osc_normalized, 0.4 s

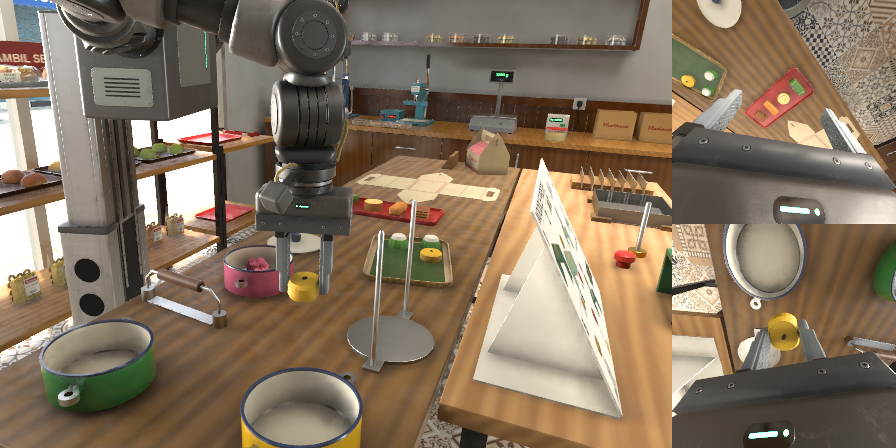R 446 -581 170, 0 1 -100, -100 4 0, 39. L 430 260 375, 0 -1 -100, -26 97 -1, 110. Camera 505 -1145 436, -4 95 -31, 100 5 3

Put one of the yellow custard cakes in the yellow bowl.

[0.042, -0.299, -0.348, -0.005, 0.003, -0.061, 0.30, 0.000, 0.000, 0.000, 0.000, 0.000, 0.000, -1.00]
